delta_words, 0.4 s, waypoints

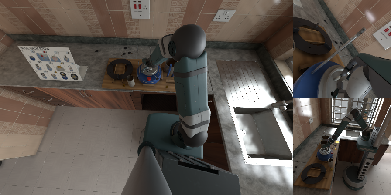R -6 687 568, 4 100 8, -40 -6 91, 8, tips 17 30 107, 18 64 107, 6 43 74. Base. Head 12 67. Camera 831, 0 92 39, 100 0 0

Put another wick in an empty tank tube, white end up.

R right 94 up 127 near 28 cw 9 open 1t500500500i500500500m499500501 B500500500
